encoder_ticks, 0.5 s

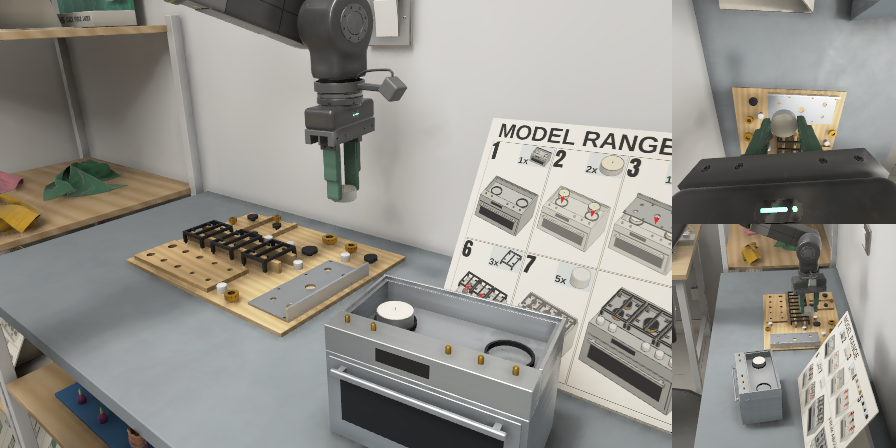R joints 20 53 56 0 70 73, 642 -278 166, 1 0 -100, -100 5 -1, 37. Torso joints 482. Base. Camera 5 -650 393, 80 49 -36, 51 -86 -4
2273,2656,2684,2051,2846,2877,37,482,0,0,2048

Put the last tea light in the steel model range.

2397,2639,2712,2050,2838,2754,29,482,0,0,2048
